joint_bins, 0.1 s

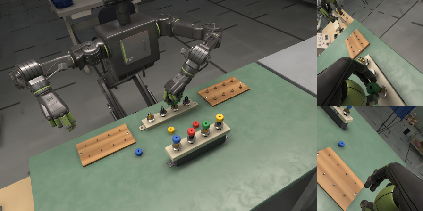R joints 73 92 -43 104 95 -82 5, 400 -465 147, -1 0 -100, 99 15 -1, 25, tips 15 27 125, 23 66 125, 6 67 125, -10 41 66, -21 38 59. L joints 94 16 -79 74 116 -76 -47, 482 -43 79, 1 0 -100, 24 97 1, 19, tips 15 -30 124, 24 -64 126, 6 -64 125, -10 -43 56, -22 -42 51. Torso joints 273. Base. Camera 1113 -467 743, -65 35 -67, 55 83 -10

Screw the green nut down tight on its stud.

128 128 128 128 128 128 128 66 128 128 128 128 128 128 128 128 128 128 128 128 128 128 128 128 116 131 107 131 106 97 12 128 132 129 128 126 129 128 127 129 128 128 128 128 128 128 128 128 128 128
